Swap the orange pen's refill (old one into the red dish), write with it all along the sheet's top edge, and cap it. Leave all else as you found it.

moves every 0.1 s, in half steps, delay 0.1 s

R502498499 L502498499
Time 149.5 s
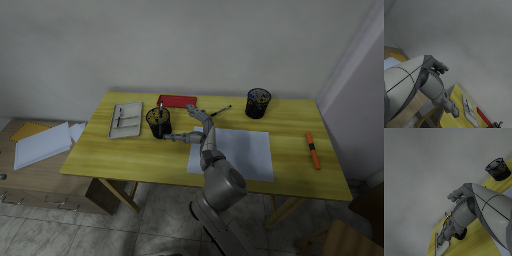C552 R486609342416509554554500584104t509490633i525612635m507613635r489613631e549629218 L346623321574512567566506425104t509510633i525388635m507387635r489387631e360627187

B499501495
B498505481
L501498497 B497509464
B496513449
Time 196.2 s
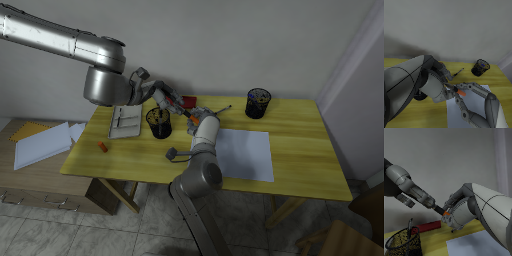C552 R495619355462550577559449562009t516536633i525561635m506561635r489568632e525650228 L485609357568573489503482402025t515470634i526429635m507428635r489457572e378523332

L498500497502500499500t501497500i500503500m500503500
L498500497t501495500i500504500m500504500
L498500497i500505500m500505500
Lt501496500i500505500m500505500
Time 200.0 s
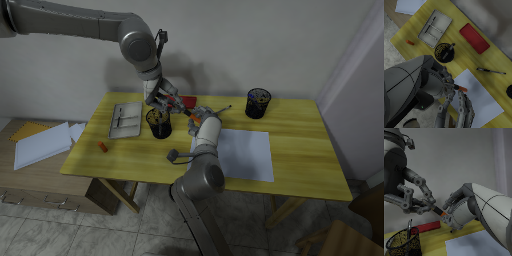C552 R496617353462550577559449562018t516533633i526570636m507566635r489570632e526650227 L485609357568572489569431477003t517459634i526441635m507438635r489453560e390528335

R497486488501498509500 L484494505497502495500t499486495
R490486495501494513500m500503500 L473490510494506490500t499485495
R484486498502492518500t500500501i499500500 L464488514492508488500t499485495
R481484500501492521500t500501500 L462488515490508488500t499485495
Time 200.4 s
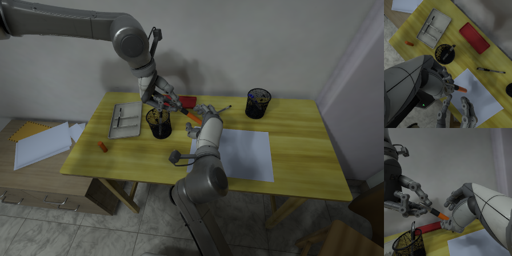C552 R496615351456547577561453564037t514524634i525577636m506577635r489577632e526650225 L482608359571569485565428478004t517460634i525441635m507439636r489453560e386530335

R482486502501492523500i500499500 L460486516489508486500t499484494
R484486501502492525500 L459488517487510484500t499484494
R484486501502490525500e499500506 L459488517486510483500t499484494
R482488502503490527500e499500506 L459488517486510483500t499485494
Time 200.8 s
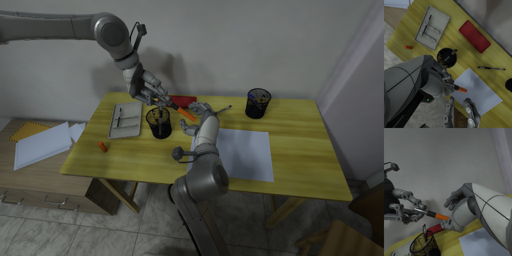C552 R491612351444537574564463567035t514525634i525577636m506577635r489577632e524651226 L473605362576559475556419480004t517460634i525441635m507439636r489453560e374536335

R483490504503490527500e493500504 L461488518486510483500t499485494
R486492504502490529500e495500503 L463490517485512481500t499485494
R486492504502488529500e506498506 L463490517485512481500t499483494i498508497m499512494
R486494504502488529500e513498506 L466492517485510481500t499480493i498509496m499513493
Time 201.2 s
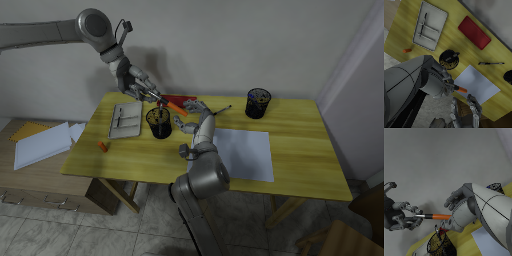C552 R487609352432523569565476572035t514525634i525576636m506577635r489577632e524651226 L465602366581545462543411486004t517460634i525441635m507439636r489453560e364543333

R486496504502490529500e505500504 L469494515486510483500t500478491i498510495m499514492
R488498503502490529500e494502502 L473496513486512483500t500478491i498510496
R488498503501490528500e488502500 L476496511486512483500t500478491
R489498502503490527500e487502501 L479498511486510483500t500478491i497509497
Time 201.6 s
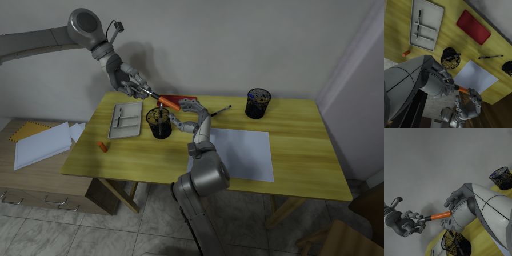C552 R484608353423506564563489577035t514525634i525576636m506577635r489577632e524651227 L459601369582530452530405492003t517460634i526441635m508438636r489453560e360551333

R489500502502490525500e488502500 L482498509486508483500t500478491i497509496m498515492
R491500501502490525500 L485500507487508484500t500478491
R492500503502492522500 L492500505490510485500t500478491
R494502502501492521500 L493504504490508488500t500478491
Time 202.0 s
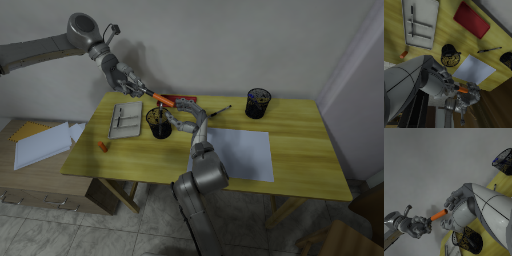C552 R482608354419490558558499581035t514525634i525576636m506577635r489577632e522651226 L455600371581515444518402500003t517459634i526441635m508438636r489453560e361558333

R496502500500494519500 L495502503491506489500t500478491
R497500499503494515500 L497502499494506490500t499478491
Lt499478491
Lt499478491
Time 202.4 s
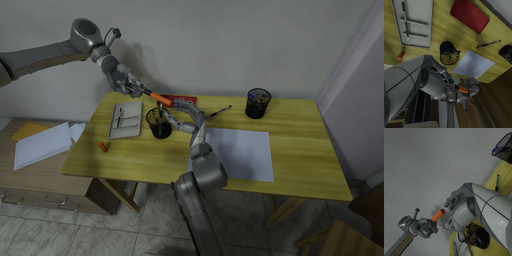C552 R480608354418479554554505584035t514525634i525576636m506577635r489577632e520651226 L453601372579506439511401505003t517459634i526441635m508438636r489453560e364563333

R501498497 Lt499478491
Lt499478491
Lt499478491
Lt499478491
L503498498t499478491
Lt499478491m498516491
Lt499479491
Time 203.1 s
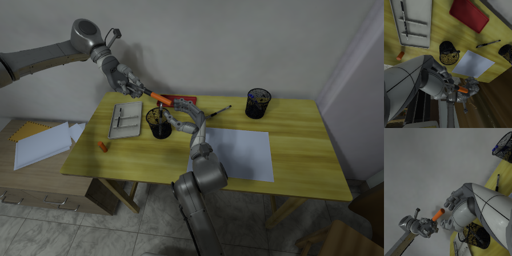C552 R480608354418479554554505584035t514525634i525576636m506577635r489577632e521651226 L454601372579506439511401505003t517459634i526441635m508438636r489453560e364564333

Lt499479491
Lt499479492
Lt499479492
R500498500498500501500t500501500i500497500m500498500r500497500 Lt499479492i498509497
